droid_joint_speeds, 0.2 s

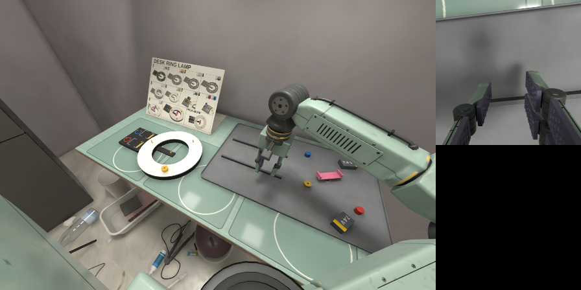R joints 53 99 -74 121 106 -98 76, 617 63 86, 0 1 -100, 9 100 0, 37. Torso joints 585. Base. Head 28 43. Camera 228 39 520, 64 35 -68, 47 -88 0

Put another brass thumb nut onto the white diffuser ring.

[0.50, 0.08, -0.10, -0.24, -0.04, 0.07, -1.35, 0.70, -0.002, 0.000, 0.000, 0.00, 0.00, 0.00]
